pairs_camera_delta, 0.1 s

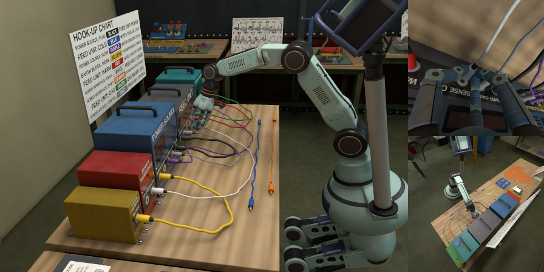R -30 -42 1483, -28 89 37, -18 33 -93, 7, tips 0 -24 145, 4 2 147, -5 2 147. Base. Camera 719, -5 -89 -46

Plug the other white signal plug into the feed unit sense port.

position x=-7 y=-1 z=+2 rotation rx=-0.1 ry=-0.1 rz=+0.0 grip=+25 thumb thumb_x=+0 thumb_y=+26 thumb_z=-13 index index_x=-34 index_y=-19 index_z=-34 middle middle_x=+36 middle_y=-19 middle_z=-35 | base forward=+0 left=+0 turn_left=+0.0
